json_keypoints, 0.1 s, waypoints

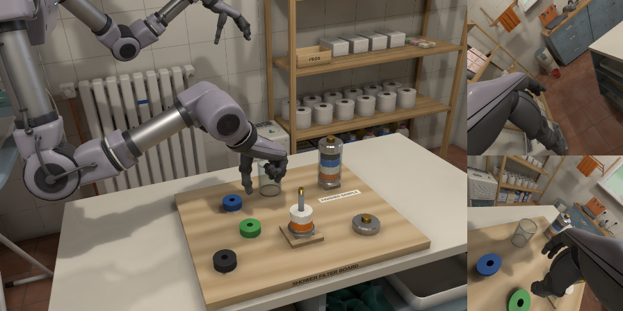R 448 -272 125, 0 0 -100, 92 39 0, 58, tips 15 10 125, 24 83 126, 5 83 125, -11 40 66, -27 37 60. L 592 424 295, 0 0 -100, -100 0 0, 96, tips 15 12 123, 26 -105 124, 5 -106 125, -16 -106 122, -40 -102 103. Base. Camera 212 -986 593, 21 86 -47, 96 -28 -8
{"right": {"points": [447.9, -271.7, 245.3, 411.8, -286.8, 125.3, 484.1, -256.5, 125.3], "thumb": [15.4, 9.8, 124.7], "index": [23.8, 83.3, 125.8], "middle": [5.0, 83.1, 125.5], "ring": [-11.3, 40.4, 65.7], "little": [-27.0, 37.3, 59.5]}, "left": {"points": [592.4, 424.5, 414.9, 534.3, 424.5, 295.0, 650.3, 424.5, 294.8], "thumb": [15.0, 12.0, 123.1], "index": [25.9, -105.4, 124.4], "middle": [5.0, -106.2, 125.3], "ring": [-16.1, -106.3, 121.7], "little": [-39.7, -102.0, 103.2]}, "base": [0.0, 0.0, 0.000]}

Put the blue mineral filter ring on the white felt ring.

{"right": {"points": [409.8, -214.5, 227.1, 374.9, -233.1, 107.2, 444.5, -196.5, 107.0], "thumb": [15.5, 8.9, 124.7], "index": [24.1, 84.1, 125.8], "middle": [5.0, 83.2, 125.7], "ring": [-11.5, 40.4, 65.8], "little": [-27.2, 38.0, 58.9]}, "left": {"points": [592.5, 424.7, 415.0, 534.4, 424.6, 295.1, 650.4, 424.6, 295.0]}, "base": [-0.5, 0.1, 0.000]}
